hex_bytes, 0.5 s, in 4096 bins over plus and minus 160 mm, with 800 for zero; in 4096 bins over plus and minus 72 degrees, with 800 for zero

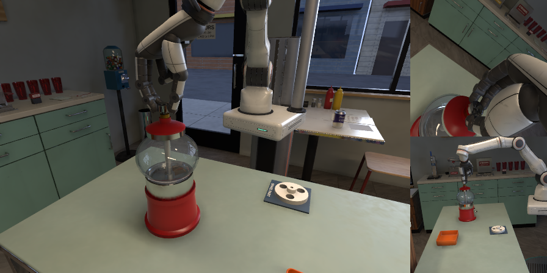R -94 121 502, 0 100 1, -89 0 45, 21, tips 22 46 176, 34 89 178, 8 87 177, -14 58 83, -30 58 75. Base. Camera 450, 0 38 93, 100 1 0

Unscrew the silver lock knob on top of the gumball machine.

8018017FE8078012FFF307ED7C482180481F80C8068248087FF8197E57FC8067F3800800800
